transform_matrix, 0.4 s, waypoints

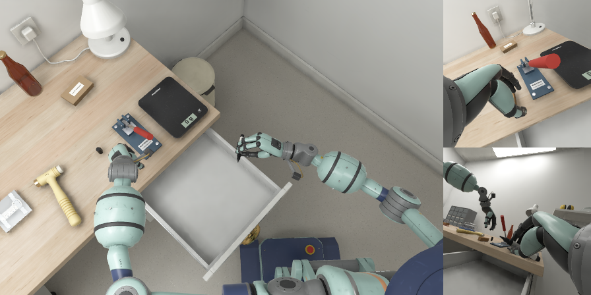R 522 291 929, 1 86 -50, 33 47 82, 8, tips 15 34 125, 24 58 126, 6 58 125, -10 43 56. L 492 639 959, 11 -23 -97, -71 -70 8, 43, tips 15 -15 124, 24 -72 125, 6 -74 125, -10 -41 66. Camera 103 382 2031, 37 -2 -93, -3 -100 1
right matrix: -0.943 0.333 0.009 0.522 0.175 0.473 0.863 0.291 0.283 0.816 -0.504 0.929; gripper: 0.008; thumb: 0.015 0.034 0.125; index: 0.024 0.058 0.126; middle: 0.006 0.058 0.125; ring: -0.010 0.043 0.056
left matrix: 0.694 -0.711 0.114 0.492 -0.679 -0.698 -0.229 0.639 0.242 0.081 -0.967 0.959; gripper: 0.043; thumb: 0.015 -0.015 0.124; index: 0.024 -0.072 0.125; middle: 0.006 -0.074 0.125; ring: -0.010 -0.041 0.066

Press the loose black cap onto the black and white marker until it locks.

right matrix: -0.899 0.437 -0.001 0.538 0.205 0.424 0.882 0.288 0.386 0.793 -0.471 0.938; gripper: 0.000; thumb: 0.018 0.054 0.118; index: 0.021 0.045 0.121; middle: 0.005 0.049 0.121
left matrix: 0.659 -0.746 0.101 0.539 -0.750 -0.662 0.004 0.746 0.064 -0.078 -0.995 0.952; gripper: 0.032; thumb: 0.015 -0.026 0.123; index: 0.024 -0.069 0.124; middle: 0.006 -0.069 0.124; ring: -0.010 -0.041 0.065
